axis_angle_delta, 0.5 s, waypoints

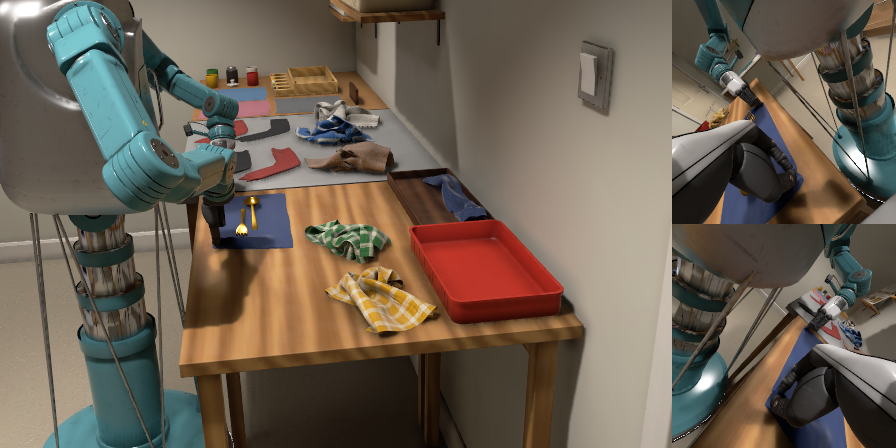R 243 -124 13, 0 0 -100, 7 100 1, 0, tips 16 40 121, 17 56 123, 6 44 65. L 264 146 12, 0 -1 -100, 8 100 -1, 0, tips 17 -42 121, 17 -55 122, 6 -43 68. Base. Camera 225 -1583 603, 17 92 -37, 98 -19 -3

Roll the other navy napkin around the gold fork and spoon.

right position: -0.1 0.4 -0.4; rotation: -0.90 0.43 0.01 0.3; gripper: 0.0; thumb: 0.1 1.1 -0.4; index: 0.2 -1.4 -0.5; middle: 0.0 0.0 -0.2
left position: 0.0 -0.4 -0.3; rotation: 0.97 -0.07 -0.23 0.1; thumb: 0.1 -1.0 -0.3; index: 0.2 1.1 -0.3; middle: 0.0 -0.1 -0.5
base: 0.0 0.0 0.0
